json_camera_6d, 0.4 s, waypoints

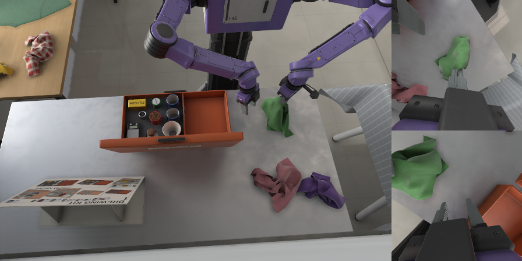R 230 -101 1144, 20 53 82, -64 71 -31, 45. L 375 -129 1120, 0 41 91, 76 -60 26, 2. Base. Camera 1111, -1 -40 -92
{"right": {"position": [0.230, -0.101, 1.144], "rotation": [0.743, 0.466, -0.481, -0.640, 0.705, -0.305], "gripper": 0.045}, "left": {"position": [0.375, -0.129, 1.120], "rotation": [-0.650, -0.692, 0.312, 0.760, -0.595, 0.262], "gripper": 0.002}, "base": [0.000, 0.000, 0.000]}

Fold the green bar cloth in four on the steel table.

{"right": {"position": [0.244, -0.081, 1.135], "rotation": [0.811, 0.419, -0.408, -0.559, 0.759, -0.333], "gripper": 0.042}, "left": {"position": [0.386, -0.156, 1.174], "rotation": [-0.772, -0.580, 0.260, 0.636, -0.706, 0.313], "gripper": 0.000}, "base": [0.000, 0.000, 0.000]}
